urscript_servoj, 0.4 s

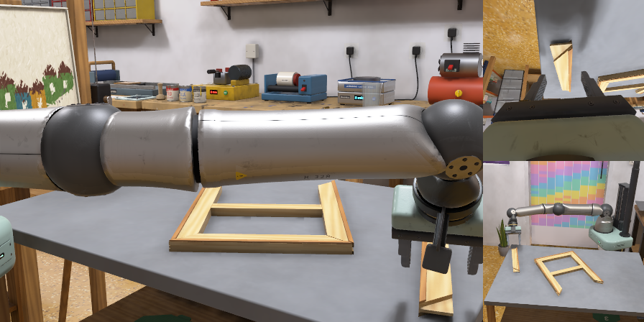R joints 22 87 86 28 -50 80 -74, 796 29 67, 12 59 -80, -98 21 0, 68. Torso joints 502. Camera 630 -633 340, -12 97 -22, 99 12 -2
servoj([0.3791, 1.5106, 1.5079, 0.4908, -0.8658, 1.3993, -1.3003])
rq_move(98)
set_torso([0.502])

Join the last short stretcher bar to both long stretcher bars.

servoj([0.3548, 1.5349, 1.4948, 0.4794, -0.8655, 1.3703, -1.3053])
